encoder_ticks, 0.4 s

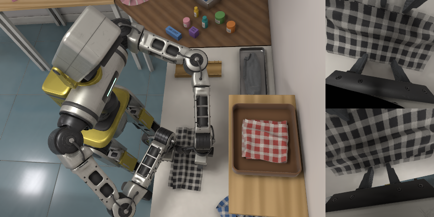R joints 41 27 -80 114 46 -95 70, 288 -57 14, -1 0 -100, 20 -98 0, 36. L joints 74 3 -107 71 85 -69 -98, 414 -34 14, -8 -2 -100, -20 98 0, 67. Torso joints 446. Base. Camera 592 -376 1222, -30 38 -88, 92 34 -17
2516,2354,1141,3344,2572,972,2842,36,2892,2080,825,2859,3020,1267,936,67,446,0,0,2048

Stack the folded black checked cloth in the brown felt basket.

2514,2353,1139,3341,2569,976,2840,30,2888,2080,823,2858,3016,1271,937,61,445,0,0,2048
